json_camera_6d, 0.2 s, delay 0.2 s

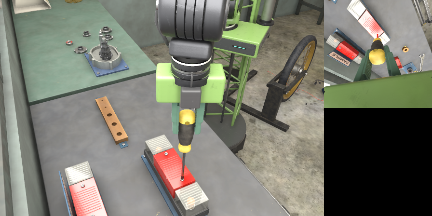R 47 45 551, 1 77 64, 100 1 -2, 30. Base. Camera 1566, 0 -77 -64
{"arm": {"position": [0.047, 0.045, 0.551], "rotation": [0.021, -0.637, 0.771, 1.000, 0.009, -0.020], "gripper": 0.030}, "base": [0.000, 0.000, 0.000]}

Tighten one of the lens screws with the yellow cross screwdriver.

{"arm": {"position": [0.049, 0.042, 0.550], "rotation": [-0.512, -0.545, 0.664, 0.859, -0.331, 0.391], "gripper": 0.021}, "base": [0.000, 0.000, 0.000]}
